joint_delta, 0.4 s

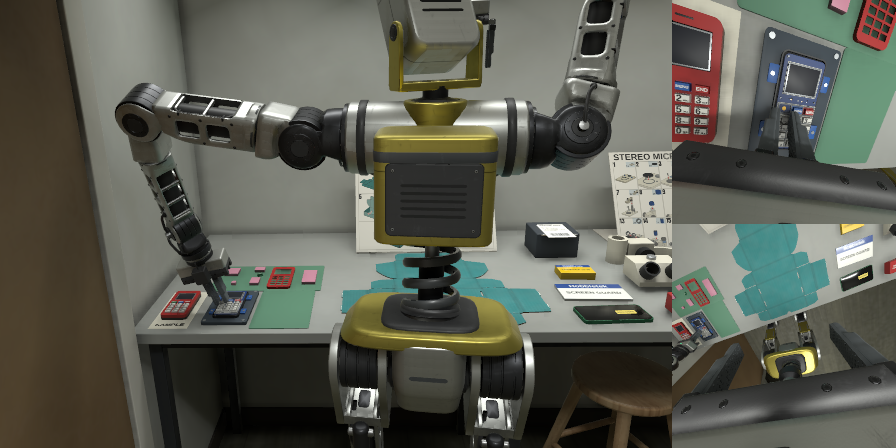R joints 152 16 -111 83 -32 100 -119, 338 -47 554, 0 0 -100, 0 -100 0, 110. L joints 12 103 -76 103 142 -15 -39, 224 490 34, 26 -21 -94, 10 -97 24, 12. Torso joints 471. Base. Camera -869 4 589, 94 17 -31, 17 -98 -3

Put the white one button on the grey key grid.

R500500500499500500500500 L361487680474314396721497
